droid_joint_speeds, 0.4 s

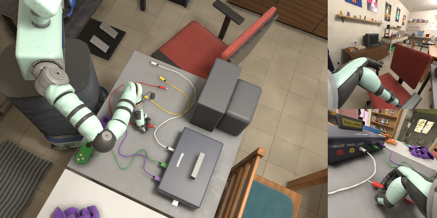R joints 63 71 -73 122 101 -144 -117, 454 -358 9, 46 -15 -87, -33 -94 -1, 2, tips 15 28 90, 15 48 92, 5 36 57. L joints 7 85 18 134 80 -60 113, 480 281 235, 36 -67 -65, -89 -45 -3, 81, tips 13 10 103, 18 -89 104, 3 -89 105. Torso joints 184. Base. Camera 398 -811 1305, 10 38 -92, 99 -13 5

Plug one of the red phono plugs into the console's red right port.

[-0.06, 0.04, 0.43, -0.45, -0.15, 0.48, -0.53, 1.00, 0.002, 0.000, 0.000, 0.003, -0.001, 0.000, 0.000, 0.003, -0.001, 0.00, 0.00, -0.01, 0.00, 0.00, 0.00, 0.00, 0.00, 0.000, 0.000, 0.000, 0.000, 0.000, 0.000, 0.000, 0.000, 0.000, 0.000, 0.000, 0.000, 0.000]
